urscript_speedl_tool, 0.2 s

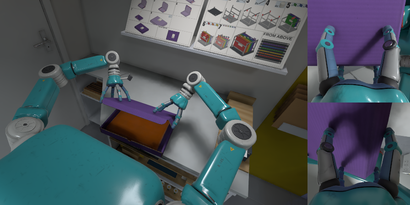R 88 530 491, -58 72 -40, 33 -24 -91, 126, tips 0 -73 123, 73 0 123, 0 74 123, -73 0 123. L -164 530 596, 12 72 -69, 46 -65 -60, 126, tips 0 72 124, 72 0 123, 0 -73 123, -73 0 123. Base. Camera 678, 4 67 74, 100 -6 0

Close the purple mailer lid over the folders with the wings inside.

speedl(in_tool([-0.015, -0.017, 0.018, 0.11, -0.07, 0.00]), a=5) # right
rq_move(0) # right
set_thumb([0.000, 0.000, 0.000]) # right
set_index([0.000, 0.000, 0.000]) # right
set_middle([0.000, 0.000, 0.000]) # right
set_ring([0.000, 0.000, 0.000]) # right
speedl(in_tool([0.013, 0.017, 0.017, -0.11, 0.08, 0.00]), a=5) # left
rq_move(0) # left
set_thumb([0.000, 0.000, 0.000]) # left
set_index([0.000, 0.000, 0.000]) # left
set_middle([0.000, 0.000, 0.000]) # left
set_ring([0.000, 0.000, 0.000]) # left
set_base([0.000, 0.000, 0.00])
